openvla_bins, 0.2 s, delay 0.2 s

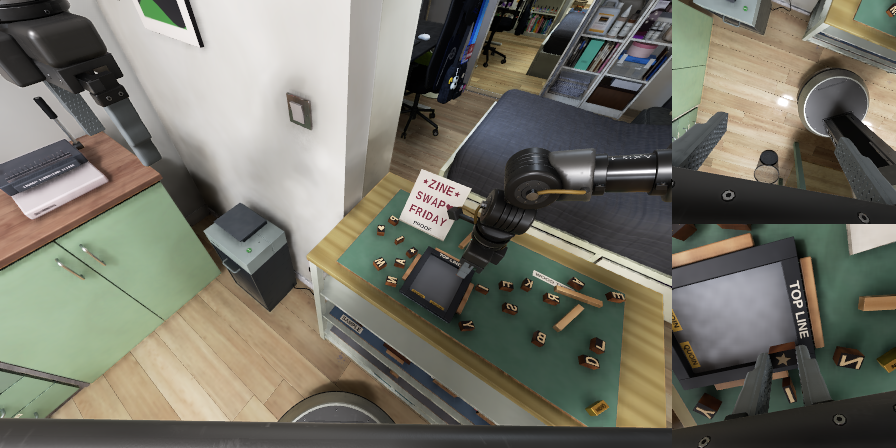R 321 110 658, -1 64 77, 61 -61 51, 25. L -266 -105 321, 0 64 77, 85 41 -33, 110. Camera 629, 0 -64 -77

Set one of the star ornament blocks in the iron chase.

130 129 129 128 128 128 32 128 128 128 128 128 128 255
